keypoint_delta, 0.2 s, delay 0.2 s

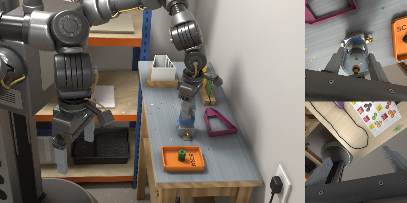R -128 634 732, 0 100 0, -35 0 -94, 110. L 180 830 1207, 0 100 0, -43 0 -90, 51. Base. Camera 926, 4 55 83, 100 -7 0

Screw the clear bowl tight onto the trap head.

R500500500 L500507500505501508496501489 B500500500
